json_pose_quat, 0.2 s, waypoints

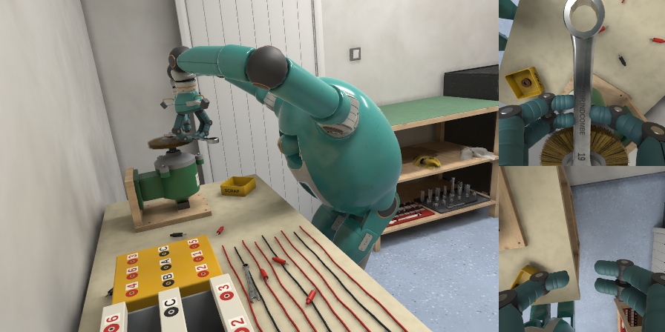R 468 -270 1016, 0 -1 -100, -9 -100 1, 27, tips 0 -23 130, 12 22 131, -12 22 131. L 489 96 1055, 1 -8 -100, 88 47 -3, 13, tips 0 16 129, 12 -14 131, -12 -14 131. Base. Camera 614 1166 1282, -25 -92 -29, -95 29 -12
{"right": {"position": [0.468, -0.270, 1.016], "rotation": [0.003, 0.999, -0.045, -0.001], "gripper": 0.027, "thumb": [0.000, -0.023, 0.130], "index": [0.012, 0.022, 0.131], "middle": [-0.012, 0.022, 0.131]}, "left": {"position": [0.489, 0.096, 1.055], "rotation": [0.025, 0.513, 0.857, -0.033], "gripper": 0.013, "thumb": [0.000, 0.016, 0.129], "index": [0.012, -0.014, 0.131], "middle": [-0.012, -0.014, 0.131]}, "base": [0.000, 0.000, 0.000]}

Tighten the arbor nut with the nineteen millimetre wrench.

{"right": {"position": [0.469, -0.269, 1.016], "gripper": 0.028}, "left": {"position": [0.497, 0.098, 1.055], "rotation": [0.024, 0.528, 0.848, -0.034], "gripper": 0.001, "thumb": [0.000, 0.002, 0.120], "index": [0.012, 0.000, 0.123], "middle": [-0.012, 0.001, 0.122]}}
